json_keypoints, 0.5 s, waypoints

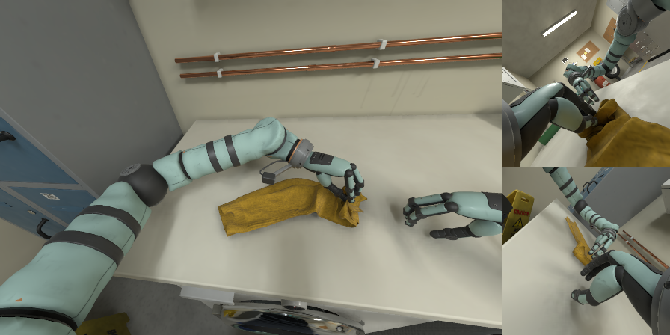R 465 -212 30, 9 29 -95, 29 91 30, 29, tips 13 19 104, 18 60 105, 3 60 105. L 501 -96 41, -18 -58 -80, 24 76 -60, 0, tips 13 -29 104, 18 -41 105, 3 -41 106. Base. Head 15 24. Camera 254 23 329, 70 24 -67, 24 -97 -8
{"right": {"points": [453.5, -246.7, 144.8, 457.6, -234.7, 23.0, 471.5, -190.2, 37.7], "thumb": [12.6, 18.6, 104.4], "index": [17.7, 60.1, 105.2], "middle": [3.5, 59.9, 105.2]}, "left": {"points": [521.9, -26.9, 136.8, 503.1, -88.6, 35.1, 498.2, -103.7, 47.1], "thumb": [12.8, -28.7, 104.4], "index": [18.0, -41.0, 105.2], "middle": [3.0, -40.6, 105.8]}, "base": [0.0, 0.0, 0.000], "head": [0.260, 0.419]}

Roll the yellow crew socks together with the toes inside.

{"right": {"points": [454.2, -247.2, 143.6, 458.4, -235.0, 21.9, 472.3, -190.9, 36.5], "thumb": [12.3, 17.9, 104.4], "index": [17.7, 60.1, 105.3], "middle": [3.5, 59.8, 105.3]}, "left": {"points": [520.8, -27.6, 136.8, 502.2, -87.7, 34.1, 497.1, -103.6, 46.5], "thumb": [17.9, -67.1, 82.4], "index": [14.0, -15.8, 89.1], "middle": [5.0, -26.5, 97.0]}, "base": [0.0, 0.3, -0.001], "head": [0.260, 0.421]}
